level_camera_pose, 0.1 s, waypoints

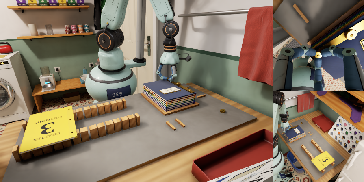R 158 290 790, 0 100 0, -70 0 -71, 14, tips 0 -15 132, 13 8 132, -13 6 132. Base. Camera 363, -2 40 92, 100 4 0
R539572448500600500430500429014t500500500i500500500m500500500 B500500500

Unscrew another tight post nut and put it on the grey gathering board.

R540573447500600500441500419000t500514489i482484482m524492480 B499500500
